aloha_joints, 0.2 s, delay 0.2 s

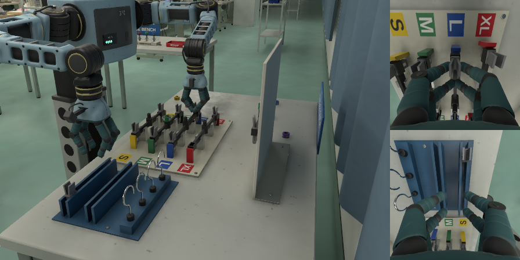R joints 75 87 -80 103 -92 85 6, 414 -448 136, 0 0 -100, -98 -18 0, 32, tips 19 -24 131, 19 24 131, -19 24 131, -19 -24 131. L joints 92 25 -107 102 -91 74 87, 427 49 85, 0 0 -100, 99 17 0, 8, tips 19 12 129, 19 -12 130, -19 -5 128, -19 5 128. Torso joints 727. Base. Camera 1000 -1007 523, -44 80 -40, 88 48 0
[1.613, 0.435, -1.876, 1.776, -1.591, 1.283, 1.510, 0.07, 0.019, 0.012, 0.129, 0.019, -0.012, 0.130, -0.019, -0.005, 0.128, -0.019, 0.005, 0.128, 1.302, 1.511, -1.393, 1.803, -1.606, 1.487, 0.111, 0.28, 0.019, -0.024, 0.131, 0.019, 0.024, 0.131, -0.019, 0.024, 0.131, -0.019, -0.024, 0.131, 0.727, 0.000, 0.000, 0.000]

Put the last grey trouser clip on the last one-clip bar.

[1.612, 0.436, -1.876, 1.775, -1.591, 1.282, 1.508, 0.00, 0.019, -0.006, 0.120, 0.019, 0.017, 0.113, -0.019, 0.018, 0.113, -0.019, -0.018, 0.113, 1.239, 1.567, -1.412, 1.633, -1.590, 1.394, -0.107, 0.28, 0.019, -0.024, 0.131, 0.019, 0.024, 0.131, -0.019, 0.024, 0.131, -0.019, -0.024, 0.131, 0.727, 0.000, 0.000, 0.000]
